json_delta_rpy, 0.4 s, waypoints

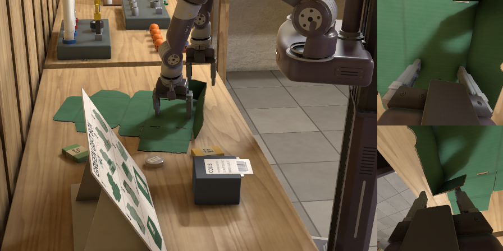R 393 -120 875, -5 0 -100, 100 2 -5, 70. L 461 36 818, 0 -25 -97, -100 2 0, 94. Base. Camera 159 1744 1568, 13 -90 -42, -99 -15 2

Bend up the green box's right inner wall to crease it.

{"right": {"position": {"x": 18.1, "y": -55.7, "z": 29.6}, "rotation": {"roll": -0.9, "pitch": 3.3, "yaw": -21.8}, "grip": 0.85}, "left": {"position": {"x": -1.0, "y": -2.2, "z": -10.5}, "rotation": {"roll": -0.4, "pitch": 0.3, "yaw": 0.8}}, "base": {"forward": 0.2, "left": -0.1, "turn_left": 0.0}}
